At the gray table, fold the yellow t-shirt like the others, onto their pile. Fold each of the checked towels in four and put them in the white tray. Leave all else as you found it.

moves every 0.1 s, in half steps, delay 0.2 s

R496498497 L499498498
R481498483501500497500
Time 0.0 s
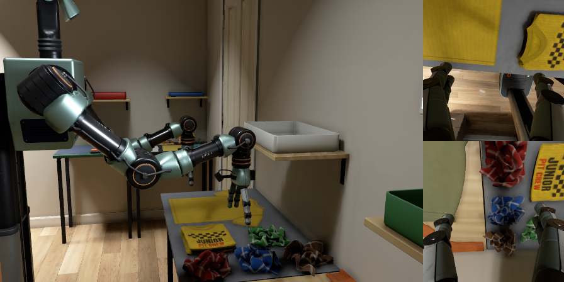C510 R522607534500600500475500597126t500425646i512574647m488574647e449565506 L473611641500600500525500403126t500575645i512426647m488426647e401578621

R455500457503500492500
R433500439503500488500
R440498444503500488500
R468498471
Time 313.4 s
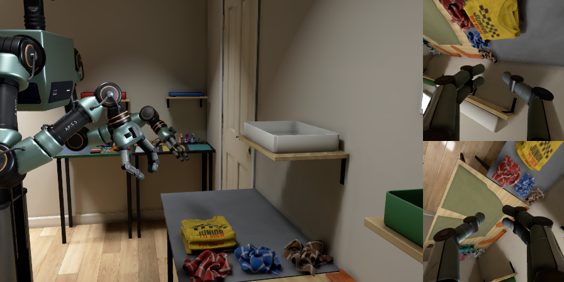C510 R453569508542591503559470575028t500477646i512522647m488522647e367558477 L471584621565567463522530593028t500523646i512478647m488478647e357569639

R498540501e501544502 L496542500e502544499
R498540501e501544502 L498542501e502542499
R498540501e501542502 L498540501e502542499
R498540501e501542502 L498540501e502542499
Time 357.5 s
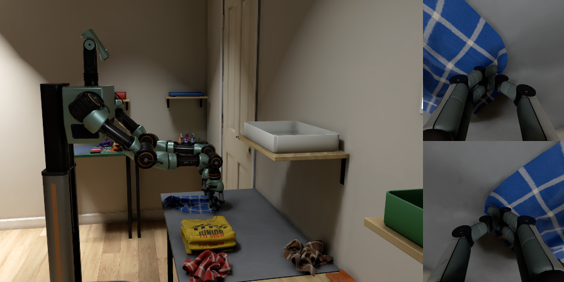C510 R504656676505600507415500553000t500502644i512499644m488499646e425588650 L498656719505600493577500564000t500499643i512498645m488501646e416588730

R497480499 L497480499
hold
Rt500493502i500506503m500505501 L498498501
hold
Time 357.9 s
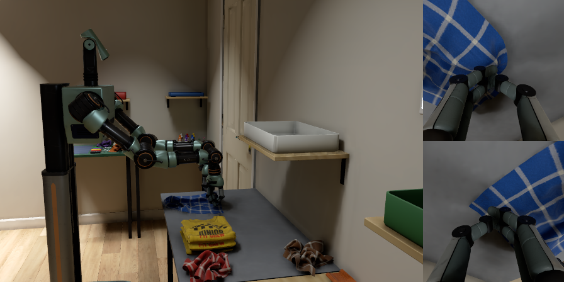C510 R504651676505600507415500553000t500502644i512499644m488499646e424588651 L498651719506600493577500564000t500499643i512498645m488501646e415589729

Ri500505502
Rm500502500
Rt500497501i500503501m500501500
Rt500498500
Rt500497500i500504501
Rt500495501i500505502m500502501
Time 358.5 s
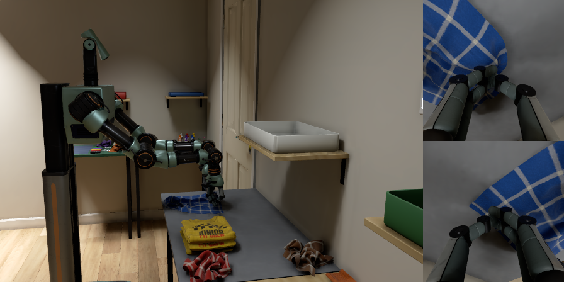C510 R504651676505600507415500553000t500499643i512500645m488502646e424588651 L498651719506600493577500564000t500499643i512498645m488501646e415588729

Rt500496501i500505502
Rm500502500
hold
Rt500496501
R498498501498500501500t500493501i500508502m500505501 Lt500485489i500512493m500514491
R499500498t500482502i500519503m500516502 L498500501t500503498i500496499m500496498
R501500497499502503500t500473503i500530504m500525503 Lt500521501i500482501m500482500
R500502496t500473502i500525502m500526501 L497500499t500526503i500475502m500476501
R501502497i500517500 L497500499t500523504
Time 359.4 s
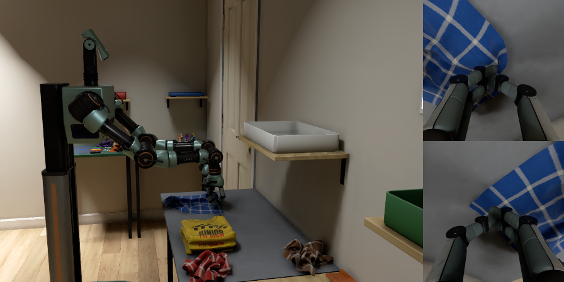C510 R505651676505600507415501553000t500493643i512505645m488506646e425588651 L498651719506600493577500564000t500500643i512497645m488500645e415588729

R499502498500502500500i500508499 L497502499t500517501i500486501m500483501
R499500498499502503500t500498500m500503500 Lt500509500
R501500497i500500499 L498500501
R500502496t500501500i500499500m500499500 L498500501
